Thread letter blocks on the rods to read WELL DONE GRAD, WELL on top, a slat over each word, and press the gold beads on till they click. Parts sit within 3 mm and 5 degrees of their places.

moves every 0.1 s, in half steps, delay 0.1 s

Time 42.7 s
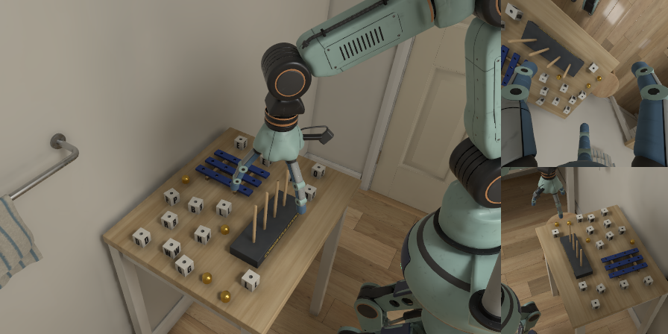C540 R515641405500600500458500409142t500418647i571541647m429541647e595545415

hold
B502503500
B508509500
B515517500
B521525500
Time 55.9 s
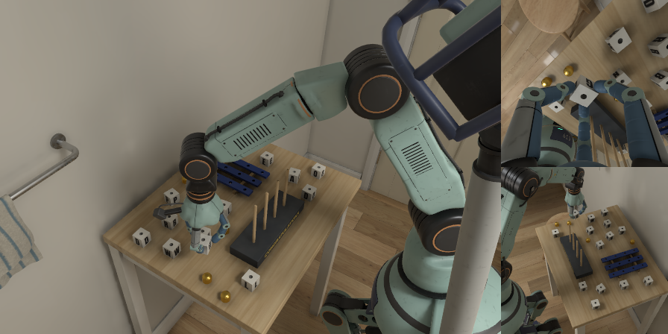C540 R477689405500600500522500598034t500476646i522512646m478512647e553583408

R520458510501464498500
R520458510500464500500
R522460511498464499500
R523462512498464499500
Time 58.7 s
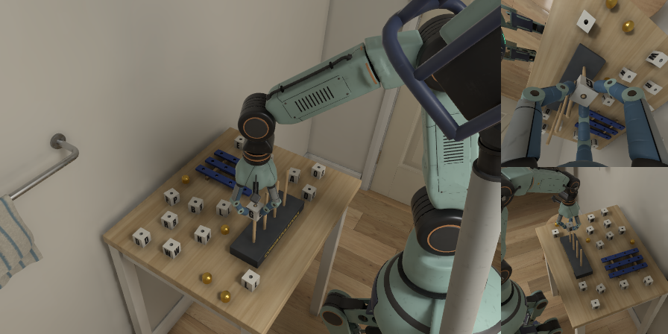C540 R506677420501600500415501552034t500476646i522512646m478512646e581570410

R500586500
R500562500
R500540500
R500524500t500501500i496499499m503499499
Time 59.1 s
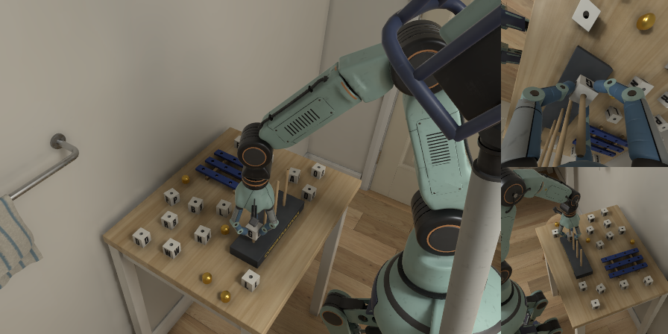C540 R506694420501600500415501552034t500475646i522511646m478512646e571573411

R500514500i499500500m501500500
R500506500t500499500i501501500m499501500
R500502500t500497500i503501500m498501500
Rm498501500
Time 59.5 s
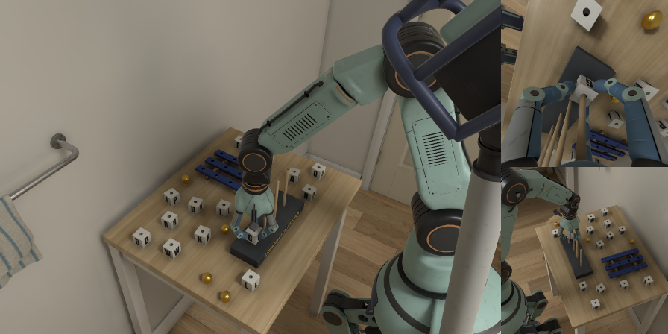C540 R506696420501600500415501552036t500475646i523512647m477512647e569574412

Ri501501500
Rt500499500m499501500
R500498500t500495500i504503500m496503500
R500488500i504503500m496503500
R500472500i503503500m497503500
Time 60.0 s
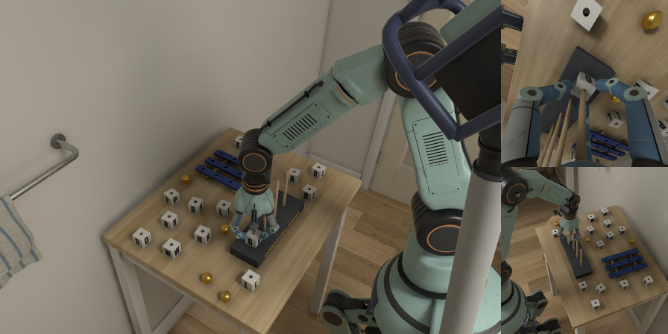C540 R506696420501600500415501552042t500471646i525513647m475514647e569574412

R500446500
R500424500
R500408500
R499402502
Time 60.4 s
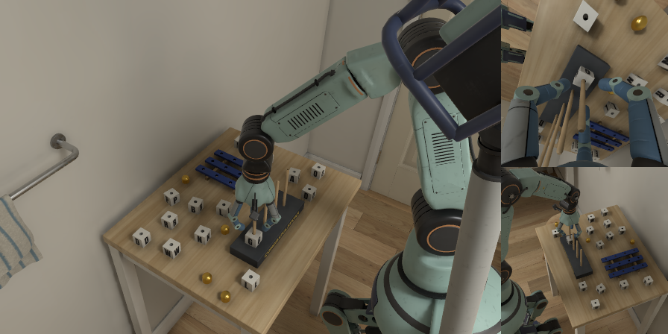C540 R506685420501600500415501552049t500467646i528516647m472516647e576572411

R486418505
R467444511
R438476521500498500500
R413502531
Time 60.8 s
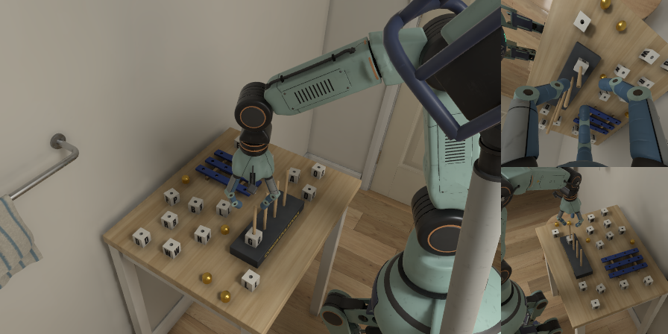C540 R504669421501600500415500552049t500467646i528516647m472516647e581570410

R404530534500498500500
R407550534500496500500
R413564531
R417570529500498503500
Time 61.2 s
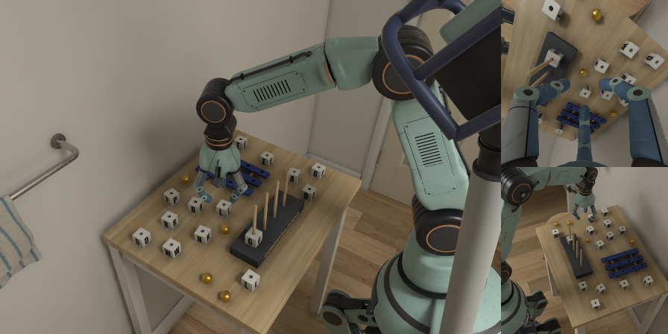C540 R486671427501600500414501551049t500467646i528516647m472516647e562578414

R420572529500498503500
R419576530500496503500
R420576529
R424572526503498502500
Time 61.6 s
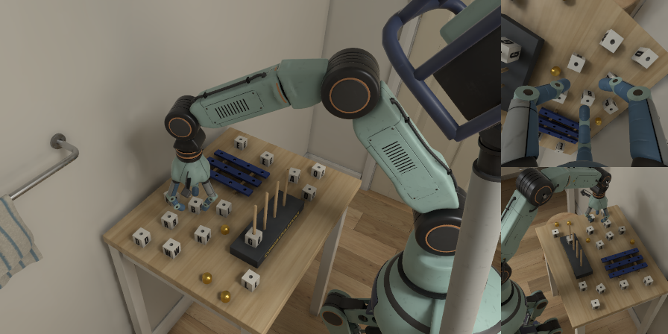C540 R466688434501600499413501549049t500467646i528516647m472516647e544592418

R438558521
R454546516500498503500
R470530511
R483516507
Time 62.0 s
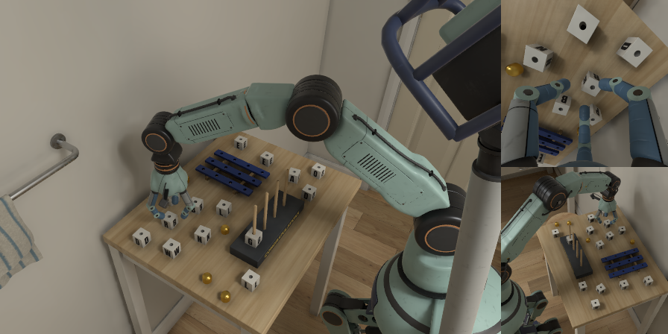C540 R453701439501600500412501547049t500467646i528516647m472516647e531607421

R492506504
R497502500
hold
hold
R501512498
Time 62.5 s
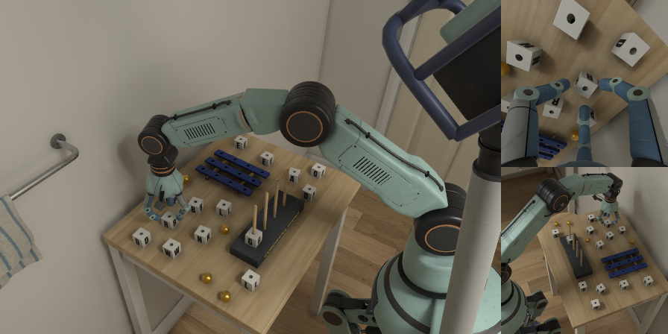C540 R450703440500600500412500547049t500467646i528516647m472516647e529609422

R501522498500498500500t500504500i496498500m504498500
R500524500t500503500i495497499m504497499
R500518500t500503500i497498500m503498500
R500510500t500503499i496498499m504498499
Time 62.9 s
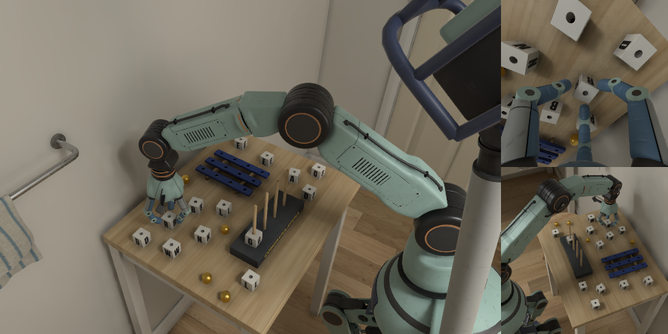C540 R450706440500600500411500547044t500470646i526515647m474515646e529611422

Rt500499500i501500500m500501500
Rt500503499i496498499m504498499
Rt500503501i497498501m503498501
hold
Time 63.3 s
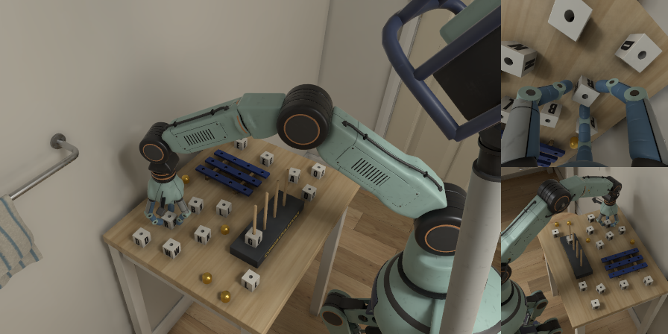C540 R450708440500600500411500546040t500471646i524514646m476514646e528611422

Rt500503501i501501501m498501501
Rt500501500i498500499m502499499
Rt500503499i494497498m506497498
Ri494497498
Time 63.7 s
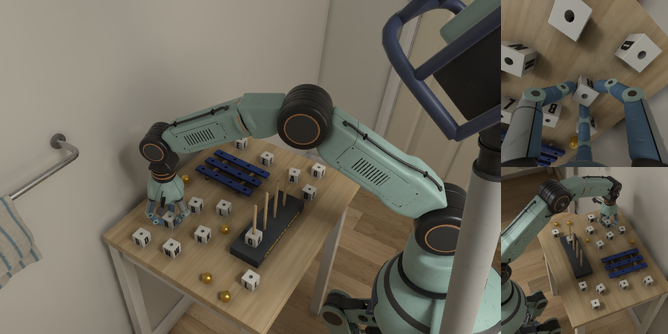C540 R450708440500600500411500546036t500476647i523513647m477513647e528611422

Ri494497498
hold
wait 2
R500488500
R503472500
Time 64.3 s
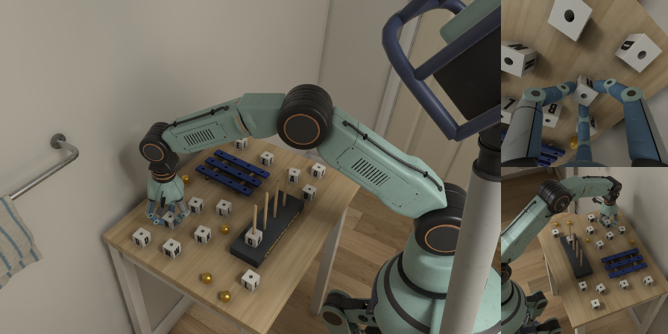C540 R450708440500600500411500546033t500476646i522511647m478511647e528611422

R517452497500502500500i494499498
R538438495
R560430492500502500500
R577426489500504500500
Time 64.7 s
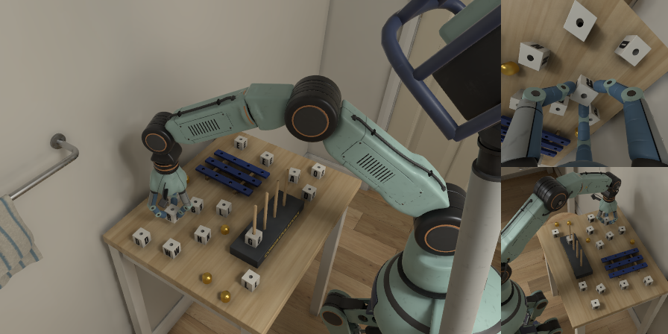C540 R454698439500600500412500547033t500476646i522511647m478511647e533604421

R585426488m506499498
R588428487500504497500
R591428487500504497500
R593430488500504497500
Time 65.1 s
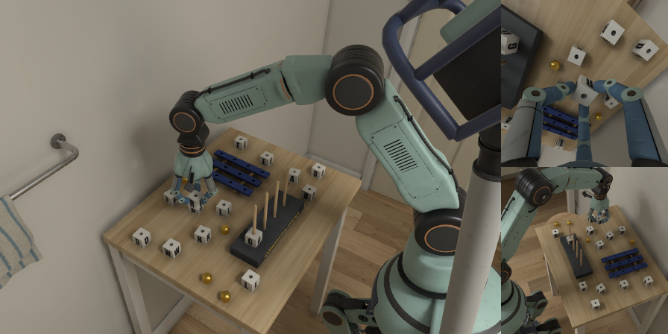C540 R471683437499600500413499550033t500476646i522511646m478511647e550586418

R594432486
R594438486498504499500
R598448487
R600462488500504497500
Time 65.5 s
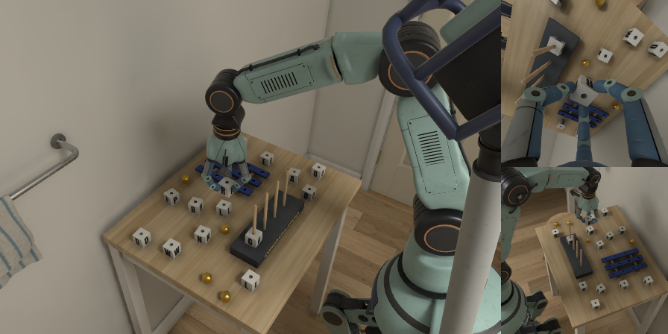C540 R489670434499600500414499551033t500476646i522511646m478512647e571574413

R587478489
R567494489500502497500
R545502493
R525504496
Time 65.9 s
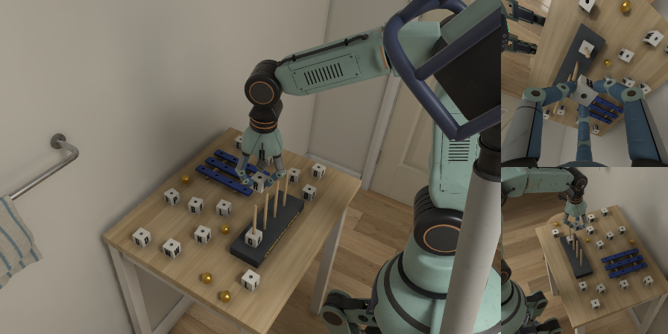C540 R510663432499600500415500553033t500476646i522511646m478512647e588568409

R510502500
hold
hold
hold
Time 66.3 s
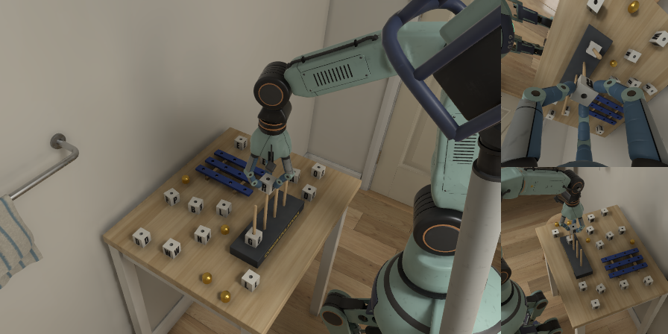C540 R513663431500600500416500554033t500476646i522511646m478512647e591568408

R500508497501498498500
R498516496501496498500
R500520497
R500526500
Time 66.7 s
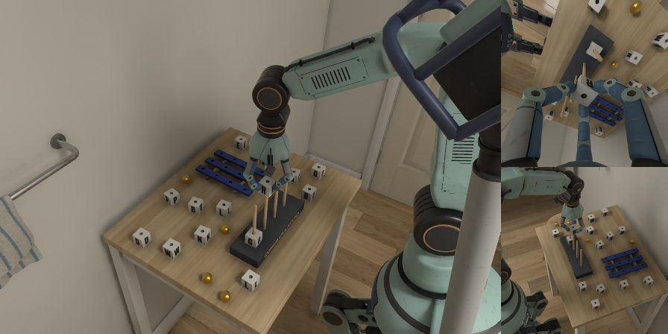C540 R513665431501600500415501552033t500476646i522511646m478512647e590568408

R500542500i495498499
R500562500
R500586500
R499598502
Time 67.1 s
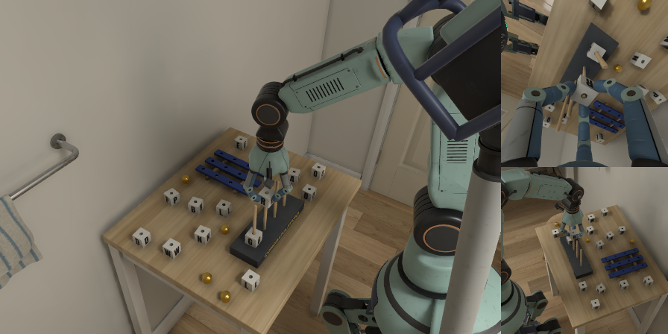C540 R513676431501600500415501552033t500476646i522511647m478512647e586569410

R499586502
R500562500i494499498
R500538500
R500526500i495499499m504499499
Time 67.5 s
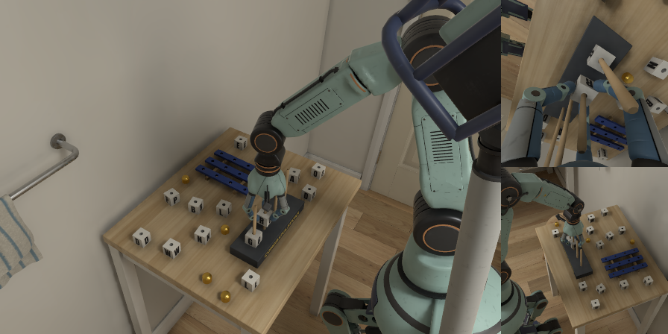C540 R513692431501600500415501552033t500476646i522511647m478512646e576572413

R500514500t500501500i499500500m501500500
R500508500t500499500i501500500m499501500
Rt500496500i503501500m497502500
Rt500496500i503502500m497502500
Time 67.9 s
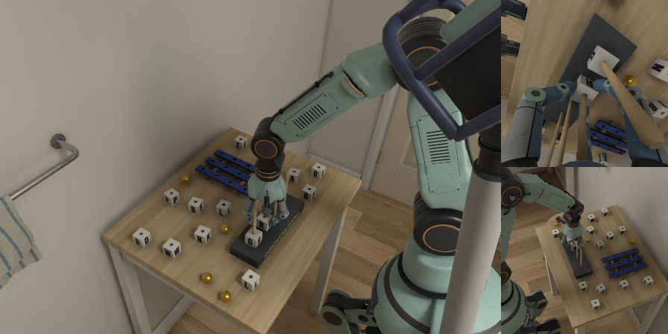C540 R514696431501600500415501552035t500476646i523511647m477512647e573573413

hold
Rt500498500i501502500m499501500
R500498500
R500488500i500501499
R500474500t500496500i503503499m497503500
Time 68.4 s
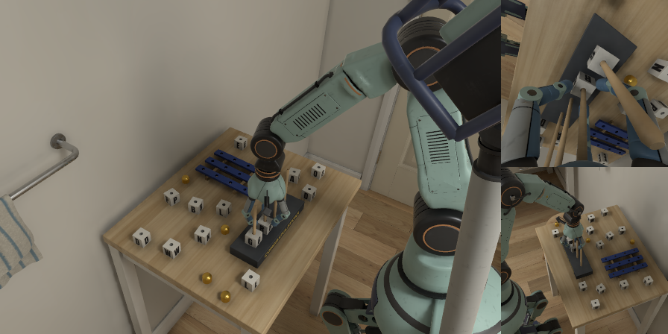C540 R513696431501600500415501552042t500471646i526514647m474514647e573573413

R500448500t500496500
R500426500
R501414498
R502410501
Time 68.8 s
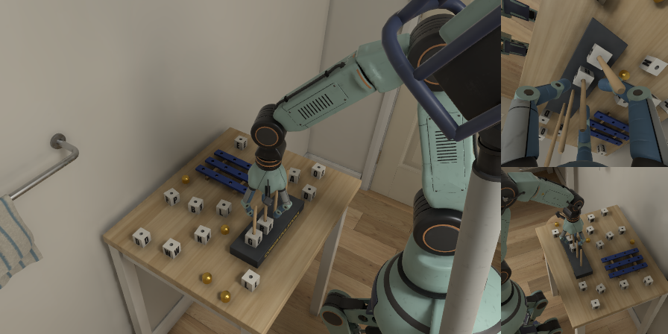C540 R513685431501600500415500552049t500468646i528516646m472516647e580570411

R506422509
R509442521498498499500
R521460550498494499500
R532472575500494500500
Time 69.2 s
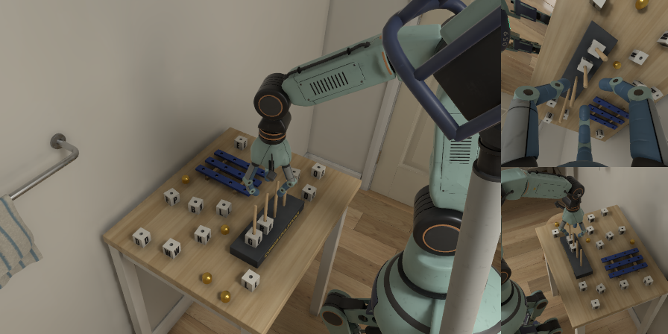C540 R514669433501600500414501552050t500467646i529516646m472517647e588568409

R540484591502494501500
R543496598501494498500
R542516599501492498500
R540538595501492498500
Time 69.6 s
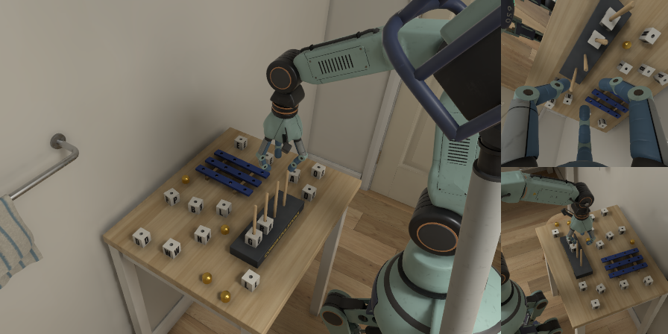C540 R521665448500600500412500548050t500467646i529516646m472517647e589568408

R538556587503494500500
R533572578503494500500
R530582568503492500500
R526588563502492501500
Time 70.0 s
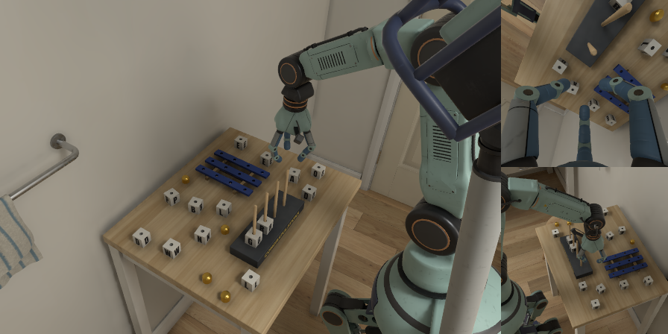C540 R529673468500600499410500544050t500467646i529516646m471517647e582570415

R525588558502494501500
R525586555501494498500
R519572546501494498500
R514554535502496501500
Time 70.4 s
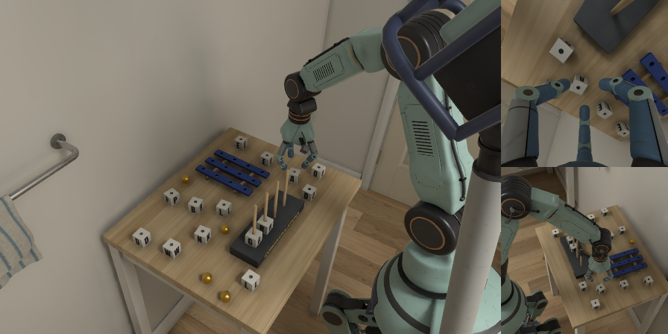C540 R536694483500600499407501538050t500467646i529516646m471517647e574576428

R509534521
R506518512
R502508504
hold
